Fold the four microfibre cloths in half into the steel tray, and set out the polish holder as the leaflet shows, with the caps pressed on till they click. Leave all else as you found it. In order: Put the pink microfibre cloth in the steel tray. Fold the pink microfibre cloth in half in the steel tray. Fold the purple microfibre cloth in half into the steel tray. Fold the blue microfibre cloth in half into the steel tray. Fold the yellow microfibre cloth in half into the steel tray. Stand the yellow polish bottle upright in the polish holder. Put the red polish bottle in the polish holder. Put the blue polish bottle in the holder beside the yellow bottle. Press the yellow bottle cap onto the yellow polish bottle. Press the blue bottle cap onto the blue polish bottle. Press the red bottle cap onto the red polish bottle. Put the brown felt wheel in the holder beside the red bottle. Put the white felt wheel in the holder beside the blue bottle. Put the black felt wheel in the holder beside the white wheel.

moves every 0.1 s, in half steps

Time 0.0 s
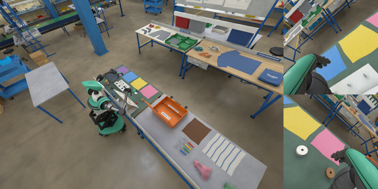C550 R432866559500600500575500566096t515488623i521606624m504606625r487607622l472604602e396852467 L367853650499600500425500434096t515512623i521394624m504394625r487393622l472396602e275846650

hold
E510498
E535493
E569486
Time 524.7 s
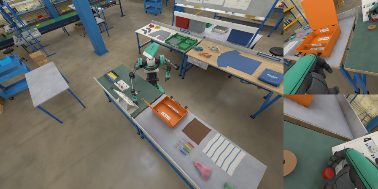C550 R436908543500600500521500402044t515517624i524576625m506576625r490540566l479540559e421849649 L566866624482598493513509599023t515479624i515427625m506457574r490460566l479461560e628867703

Rt500509500i500490500m500490500
Rt500502500i500499500m500499500
Rt501510498i499495499m500495498r500500499l500500499
Rt500502500i500496500m500496500r500500501l500499500
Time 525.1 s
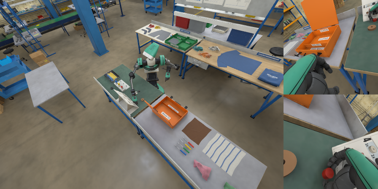C550 R436908543500600500521500402029t515525624i523570625m506570624r490540565l479539559e421849649 L566866624482598493513509599023t515479624i515427625m506457574r490460566l479461560e628867703

Rt500503500i500495500m500496500
Rt500501501i500496500m500497501r500500501l500500501
Rt500501500i500499500m500499500
Rt501512497i499494498m500494498r500501498l500501499
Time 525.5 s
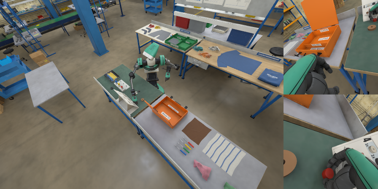C550 R436908543500600500521500402024t515527624i523566625m506566625r490540566l478539560e421849649 L566866624482598493513509599023t515479624i515427625m506457574r490460566l479461560e628867703

Rt502522493i499489497m500490496r500500497l501500497
Rt502526491i498486496m500487495r500500497l501500497
Rr500500497l501501497
Ri498486496r500500497l501500498
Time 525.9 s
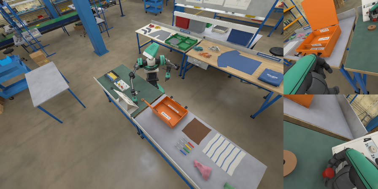C550 R436908543500600500521500402019t515530624i523564625m507563624r490540563l479540556e421849649 L566866624482598493513509599023t515479624i515427625m506457574r490460566l479461560e628867703

Rt502516495i499490497m499492497r500500497l500500498
Rr500500497l500500498
Rt502517495l500500498
Rr500501497l500501498
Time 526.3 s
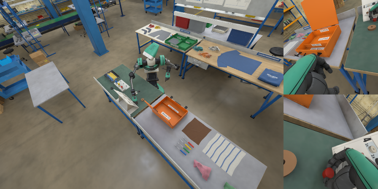C550 R436908543500600500521500402019t515529624i524564625m506563624r490540559l479540553e421849649 L566866624482598493513509599023t515479624i515427625m506457574r490460566l479461560e628867703

hold
hold
R501492501m500493498r500501498l500501498
R501484501
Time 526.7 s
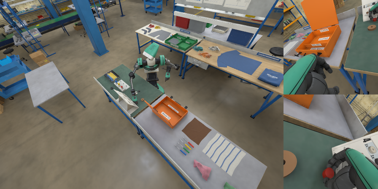C550 R437907543500600500521500402019t515529624i524564625m506563625r490541557l478541551e421849649 L566866624482598494513509599023t515479624i515427625m506457574r490460566l479461560e628867703

R500470503
R497462506500502500500m500493497r500502499
R497462509500504500500
R499466513500506500500
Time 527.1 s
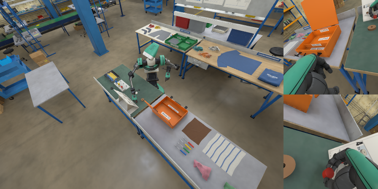C550 R436899544500600500519500402019t515529624i524564625m506563625r490543556l478542551e418846651 L566866624482598493513509599023t515479624i515427625m506457574r490460566l479461560e628867703

R495468517501508501500e472480515
R492470523500508500500e468480516
R488474527500510500500t502519494i498489497m500492497
R485474533500510500500
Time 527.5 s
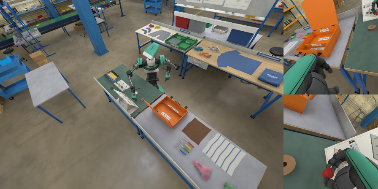C550 R434893549500600499512499401019t515529624i523564625m506563625r490543556l478542551e411843655 L566866624482598493513509599023t515479624i515427625m506457574r490460566l479461560e628867703

R483476539501510499500
R479476540501508499500t503521493i498488496m499491496
R477478542501508501500t503524491i498486495m499490495
R476480543501510501500t503525491m499489495
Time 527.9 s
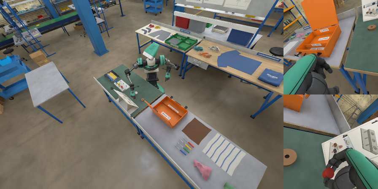C550 R430888558499600500505500400019t515530624i523564625m506563624r490543556l478542551e402841662 L566866624481598494513509599023t515479624i515427625m506457574r490460566l479461560e628867703

R473482543501510499500t503523492i499487495m500491496
R473482543501510499500t503525491i498486495m500490496
R471484542500510500500t503522493i498487496m500491497
R471486539500508500500t502517495i499490497m500494498r499500500
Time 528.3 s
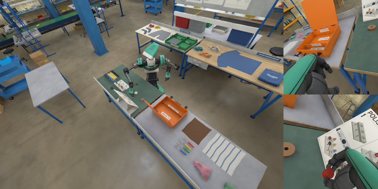C550 R423885567500600499497499400019t515530624i523564625m506563625r490543556l478542551e395839670 L566866624481598494513509599023t515479624i515427625m506457574r490460566l479461560e628867703

R473488538503508500500
R473488535503510500500
R473488532500510500500
R471490531500510500500
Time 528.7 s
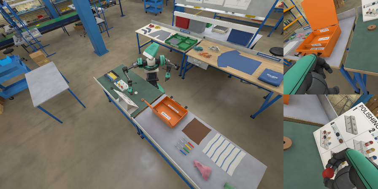C550 R417883574500600500490500400019t515529624i524564625m506563625r490543556l478542551e390838678 L566866624481598494513509599023t515479624i515427625m506457574r490460566l479461560e628867703

R471490531500510500500
R471490533500510500500
R471492533500512500500
R470492532501512499500
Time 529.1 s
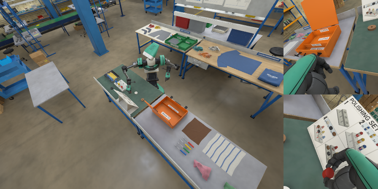C550 R411881581500600499482499402019t515529624i524564625m506563625r490543556l478542551e387837685 L566866624481598493513509599023t515479624i515427625m506457574r490460566l479461560e628867703

R470490532503510500500
R470490532501510501500
R470492532500510500500
R468492533500510500500
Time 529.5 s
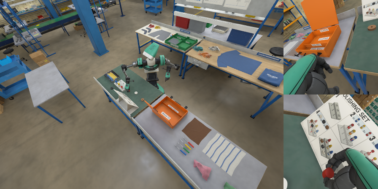C550 R404879588500600500474500403019t515529624i524564625m506563625r490543556l478542551e384836692 L566866624481598494513509599023t515479624i515427625m506457574r490460566l479461560e628867703

R468492533500510500500
R468494533500510500500
R468494533501512499500
R467492532503512500500
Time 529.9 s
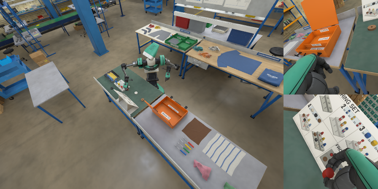C550 R397877595500600500466500406019t515529624i524564625m506563625r490543556l478542551e382834700 L566866624482598493513509599023t515479624i515427625m506457574r490460566l479461560e628867703

R468494531501510501500
R470496532500510500500
R468496533500510500500
R467494532500510500500
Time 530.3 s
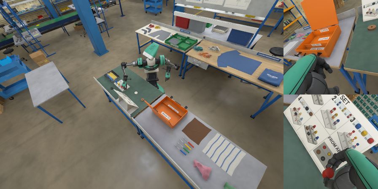C550 R390877602500600500459500409019t515529624i524564625m506563625r490543556l478542551e381833707 L566866624482598493513509599023t515479624i515427625m506457574r490460566l479461560e628867703

R467496532500510500500
R468498533500510500500e498500534
R468500533500510500500e500504533
R468498531500510500500
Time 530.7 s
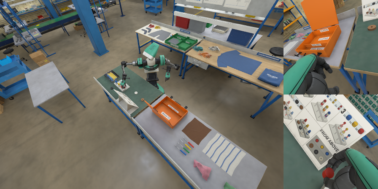C550 R383876609500600500453499412019t515529624i524564625m506563625r490543556l478542551e381832714 L566866624482598493513509599023t515479624i515427625m506457574r490460566l479461560e628867703

R466500534501510501500
R466500536503508500500
R464500535500506500500
R464500535500506500500i498489497
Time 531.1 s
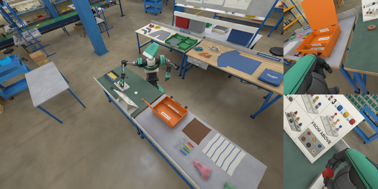C550 R376876616499600500448500415019t515529624i524564625m506563625r490543556l478542551e381832721 L566866624482598494513509599023t515479624i515427625m506457574r490460566l479461560e628867703

R464502535500508500500
R467502532500508500500
R470502529500508500500
R471502528500506500500
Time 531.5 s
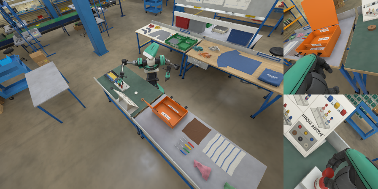C550 R369877623500600500443500418019t515529624i524564625m506563625r490543556l478542551e382831728 L566866624482598493513509599023t515479624i515427625m506457574r490460566l479461560e628867703

R475506523500506500500
R482512519
R488516513500502500500
R493514507
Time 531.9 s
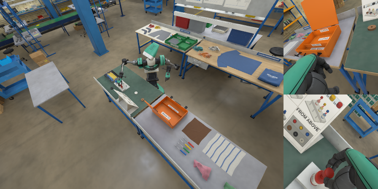C550 R365879626500600500441500419019t515529624i524564625m506563625r490543556l478542551e383830732 L566866624482598493513509599023t515479624i515427625m506457574r490460566l479461560e628867703

R497508503
hold
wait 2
R500500500499500499500
R499502501494500495500
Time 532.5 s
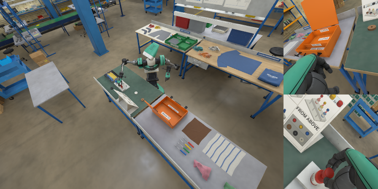C550 R365880627500600500441500419019t515529624i524564625m506563625r490543556l478542551e383830732 L566866624482598493513509599023t515479624i515427625m506457574r490460566l479461560e628867703

R499504501491502492500
R500504503491502492500i498488496
R501504501494500495500
R500504500
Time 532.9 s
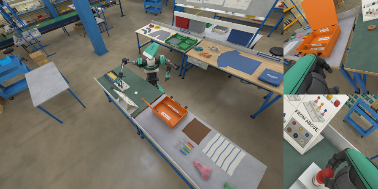C550 R365881627505600494440498420019t515529624i524564625m506563625r490543556l478542551e384830734 L566866624482598493513509599023t515479624i515427625m506457574r490460566l479461560e628867703

R500504500
R500506500
R500506500
R500504500
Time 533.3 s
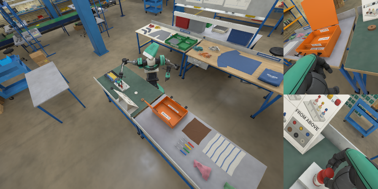C550 R365883627506600494440498420019t515529624i524564625m506563625r490543556l478542551e384830734 L566866624482598493513509599023t515479624i515427625m506457574r490460566l479461560e628867703

R500504500499500499500
R500504500
R499504501
R499504501
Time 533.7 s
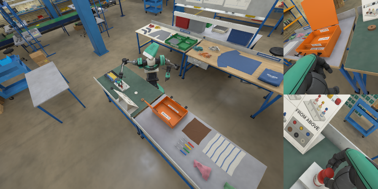C550 R365884627506600493440498420019t515529624i524564625m506563625r490543556l478542551e384830734 L566866624482598493513509599023t515479624i515427625m506457574r490460566l479461560e628867703

R500504500
R500504500
R501506501
R501506501
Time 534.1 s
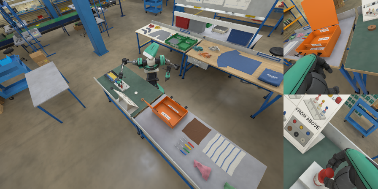C550 R365885627506600493440498420019t515529624i524564625m506563625r490543556l478542551e384830734 L566866624482598493513509599023t515479624i515427625m506457574r490460566l479461560e628867703

R500504500
R500504500
R500504500
R500504500
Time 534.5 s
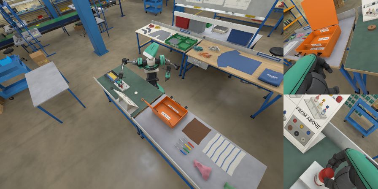C550 R365886627506600493440498420019t515529624i524564625m506563624r490543556l478542551e384830734 L566866624482598493513509599023t515479624i515427625m506457574r490460566l479461560e628867703

R500506500t503520493i498487495
R500500500t503524491i498485494m500491497
Rt503525491i497484494
hold
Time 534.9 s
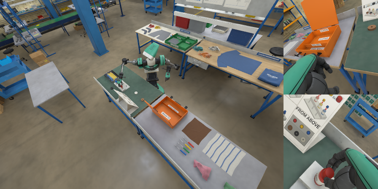C550 R365886627506600493440498420019t515530624i523564625m506563625r490543556l478542551e384830734 L566866624482598494513509599023t515479624i515427625m506457574r490460566l479461560e628867703

hold
hold
hold
Rt503522493i499486495m500492497
R500502500t503526490i499484494m500490496
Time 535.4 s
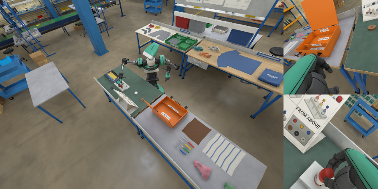C550 R365885627506600493440498420019t515529624i523564625m506563625r490543556l478542551e384830734 L566866624482598493513509599023t515479624i515427625m506457574r490460566l479461560e628867703

Rt503527490i498483494
R500504500t504529488i497482493m500489495
R500506500t504533486i497480492m499487494
Rt505536483i497478491m499485493
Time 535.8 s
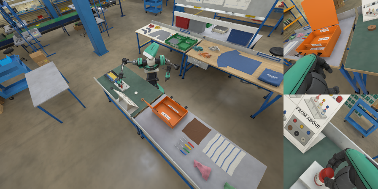C550 R365886627506600493440498420018t515530624i524563625m506563625r490543556l478542551e384830734 L566866624481598493513509599023t515479624i515427625m506457574r490460566l479461560e628867703

R500508500t505538482m499484493
Ri497477490
R499510501i497477490
R499512499
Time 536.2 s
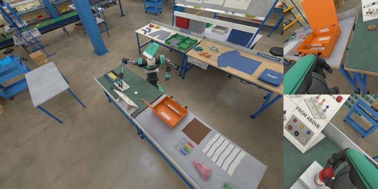C550 R365886627506600493440498420017t514530623i525563625m506562624r490543556l478542551e384830734 L566866624481598493513509599023t515479624i515427625m506457574r490460566l479461560e628867703

R499512499
R499514499
R497516500
hold
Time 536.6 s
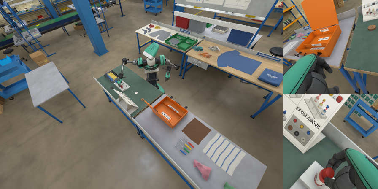C550 R365886627506600493440497420017t514530623i524563625m505562624r490543556l478542551e384830734 L566866624481598493513509599023t515479624i515427625m506457574r490460566l479461560e628867703

R499518501
hold
Rt508537482
R499518499
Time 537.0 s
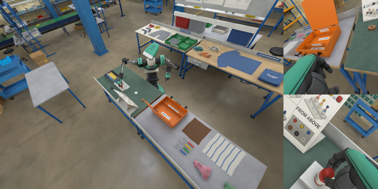C550 R365886627506600492440497420017t514531623i524563625m505562624r490543556l478542551e384830734 L566866624481598493513509599023t515479624i515427625m506457574r490460566l479461560e628867703

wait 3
R499518499
R499520499
R499522499
R499524499t505538481i497480492m500483491
hold
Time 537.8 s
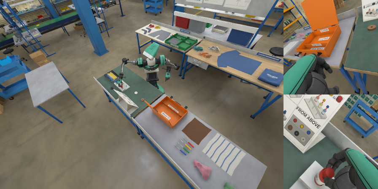C550 R365886627505600492441497420017t515530623i524563625m506562624r490543556l478542551e384830734 L566866624481598493513509599023t515479624i515427625m506457574r490460566l479461560e628867703

R499526499
hold
R500528500
hold
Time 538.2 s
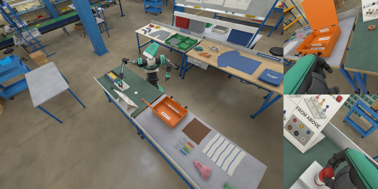C550 R365886627505600492440497420017t515530623i524563625m506562624r490543556l478542551e384830734 L566866624481598493513509599023t515479624i515427625m506457574r490460566l479461560e628867703

R499530499
R500532497
hold
hold
R500520500
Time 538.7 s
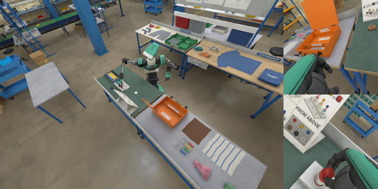C550 R365887627505600492440496420017t514530623i524563624m507562623r490543556l478542551e384830734 L566866624481598493513509599023t515479624i515427625m506457574r490460566l479461560e628867703

R500510500
R501502499
R501496499
R500492500
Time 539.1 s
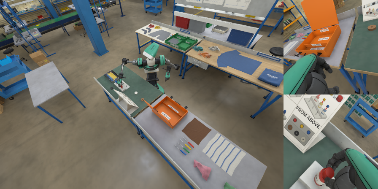C550 R365886627506600493440498420017t513531623i524563625m507563624r490543556l478542551e384830734 L565866624482598493513509599023t515479624i515427625m506457574r490460566l479461560e628867703

R500490500t506535484i497482494m499484493
Rt506528489i497486495m499487494
Rt506526490i497486496
Ri497486495
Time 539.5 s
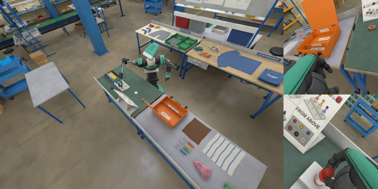C550 R365885627506600493440498420018t514530623i524564625m507563624r490543556l478542551e384830734 L566866624482598493513509599023t515479624i515427625m506457574r490460566l479461560e628867703

hold
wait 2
R500502500
R500506500
R501506501
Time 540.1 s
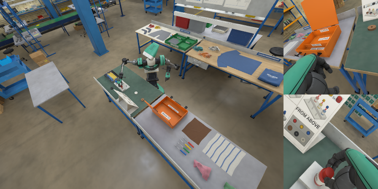C550 R365886627506600493440498420018t514530623i525564625m507563624r490543556l478542551e384830734 L566866624482598493513509599023t515479624i515427625m506457574r490460566l479461560e628867703

R501506501
hold
hold
Rt502514496i498493498m499494498
Rt500501500i500500501m500499500
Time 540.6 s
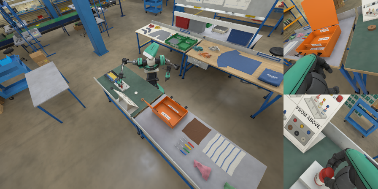C550 R365886627506600493440498420018t514530623i525563625m506562624r490543556l478542551e384830734 L566866624482598493513509599023t515479624i515427625m506457574r490460566l479461560e628867703

Rt500499500i500501500m500501500
Rt500499500i500502500m501502500
Rt500499500m500503500
Rt500498500i500503500m500503500
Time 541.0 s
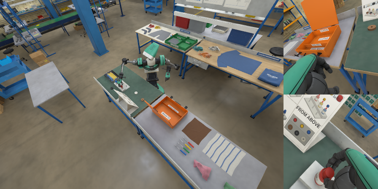C550 R365886627506600493440498420023t514527624i525566625m507565624r490543556l478542551e384830734 L566866624482598493513509599023t515479624i515427625m506457574r490460566l479461560e628867703

Rt501491500i500508500m500509501r500498504l500499503
Rt501489500i500511500m500511501r500499504
Ri499508500r500498507l501498506
Rt500496500i499504500l501499503
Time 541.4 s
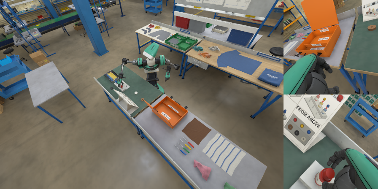C550 R365886627506600493440498420043t515517624i524576625m507575625r490541560l478540554e384830734 L566866624482598493513509599023t515479624i515427625m506457574r490460566l479461560e628867703

Rr500500503
Rm500501500r500500502l500500502
R500496500r500500502
R500492500
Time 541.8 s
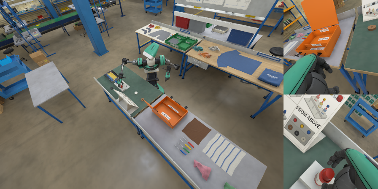C550 R365886627506600493440498420046t515516624i524577625m507577625r490541565l478539558e384830734 L566866624482598493513509599023t515479624i515427625m506457574r490460566l479461560e628867703

R499484501r500500502l501500502
R499476501
R500470500
R500466500
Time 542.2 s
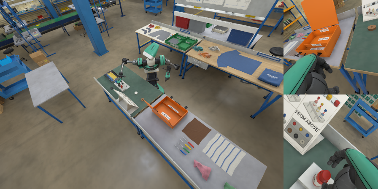C550 R365881627506600493440498420046t515516624i524577625m507577625r490541566l479539559e384829735 L566866624482598493513509599023t515479624i515427625m506457574r490460566l479461560e628867703

R500474500
R500488500
hold
hold
R506496497501498501500t500494500i500506500m500506500
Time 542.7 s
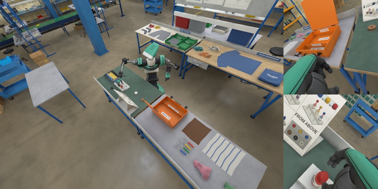C550 R365878627506600493440498420046t515516624i524577625m507577625r490541566l479539559e384829735 L566866624482598493513509599023t515479624i515427625m506457574r490460566l479461560e628867703

R513492493503496503500t500489500i500512500m500511500
R524486484504496504500t500487500i500514500m500513500
R533482479506494505500
R537482475507492507500e491510469
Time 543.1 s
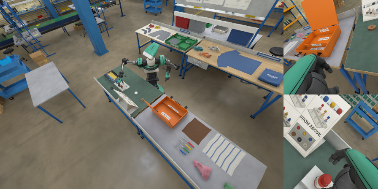C550 R370876624503600497443499418072t514504624i524591625m507590625r490541566l479539559e383829731 L566866624482598493513509599023t515479624i515427625m506457574r490460566l479461560e628867703

R539486473507492507500
R542492473504492504500
R540498475503492503500
R540500475501492501500
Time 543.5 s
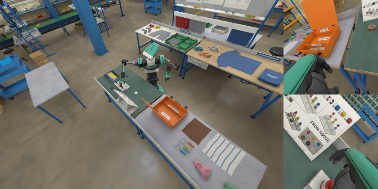C550 R378874618500600500448500414074t515502624i524592625m507591625r490541566l479539559e382830724 L566866624482598494513509599023t515479624i515427625m506457574r490460566l479461560e628866703

R540502475500492500500
R542504473499492499500
R542504473500492500500
R540504472500494500500
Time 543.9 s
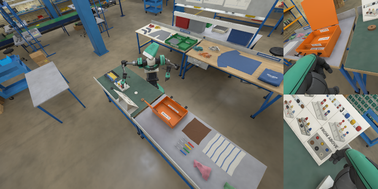C550 R387875613500600501453500412074t515502624i524592625m507591625r490541566l479539559e381831718 L566866624482598493513509599023t515479624i515427625m506457574r490460566l479461560e628866703

R540506472500494500500
R542508473500492500500
R542508473500492500500
R540506475500492500500
